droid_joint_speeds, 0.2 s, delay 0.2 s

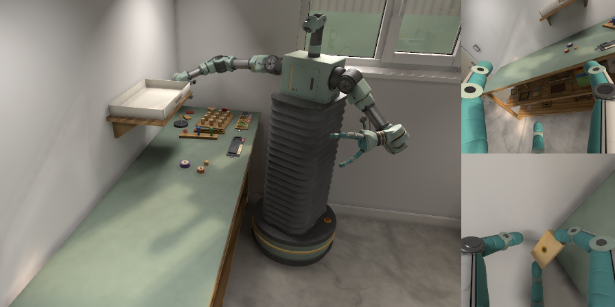R joints 20 84 -43 53 86 -106 -30, 136 -866 100, -60 -47 -65, 51 40 -76, 56, tips 0 -34 140, 33 16 141, -33 17 141. L joints -12 42 39 118 -93 78 -156, 408 356 241, 68 -71 -18, -71 -70 4, 142, tips 0 82 147, 71 -41 147, -71 -41 147. Torso joints 376. Base. Camera 1647 806 875, -67 -56 -48, -65 76 2

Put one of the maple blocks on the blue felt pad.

[0.01, -0.01, 0.00, -0.02, -0.01, 0.01, -0.02, 0.71, 0.000, 0.000, 0.000, 0.000, 0.000, 0.000, 0.000, 0.000, 0.000, 0.00, 0.00, 0.00, 0.01, -0.01, 0.00, 0.01, 0.00, 0.000, 0.000, 0.000, 0.000, 0.000, 0.000, 0.000, 0.000, 0.000, 0.000, -0.006, 0.035, 0.00]
